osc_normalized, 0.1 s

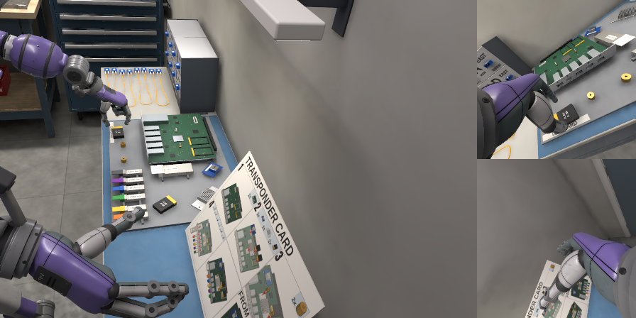R 421 -356 413, 86 43 -27, 35 -89 -30, 96, tips 15 -12 123, 21 106 124, 4 106 125, -13 107 122. L 368 495 59, 0 0 -100, -100 -7 0, 30, tips 15 -16 125, 15 -78 126, 6 -44 75, -10 -41 66. Base. Camera 397 -669 815, 28 74 -61, 96 -26 11

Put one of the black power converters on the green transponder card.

[0.000, 0.000, 0.000, 0.000, 0.000, 0.000, -1.00, 0.000, 0.000, 0.000, 0.000, 0.000, 0.000, 0.000, 0.000, 0.000, 0.000, 0.000, 0.000, 0.000, 0.000, -0.019, 0.000, 0.000, 0.000, 0.37, 0.000, 0.000, 0.000, 0.000, 0.000, 0.000, 0.000, 0.000, 0.000, 0.000, 0.000, 0.000, 0.000, 0.000, 0.000]
